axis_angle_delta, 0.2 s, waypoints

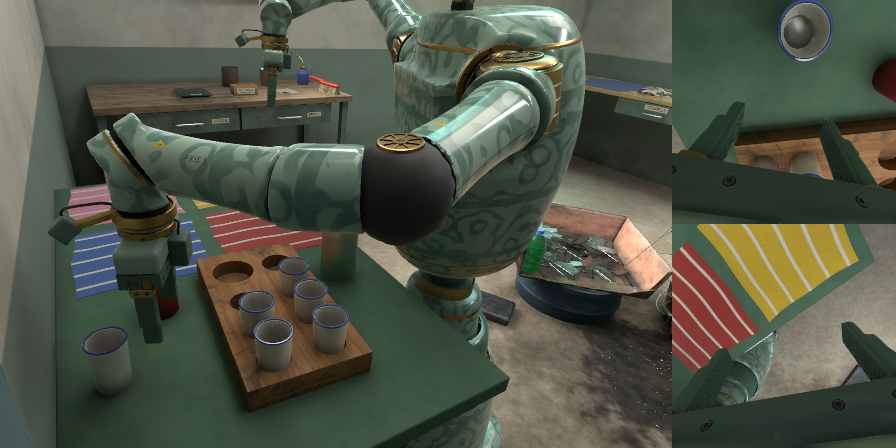R 405 -388 1062, 5 0 -100, 0 -100 0, 110. L 535 333 928, -1 -1 -100, 0 -100 1, 76. Base. Camera 383 805 1297, -13 -88 -45, -99 11 6

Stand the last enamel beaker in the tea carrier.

right position: 0.0 0.0 0.0; rotation: 0.95 0.29 0.06 0.1
left position: 4.5 -0.2 -0.4; rotation: 0.03 -0.07 1.00 8.8; gripper: 7.7
base: 0.0 0.0 0.0
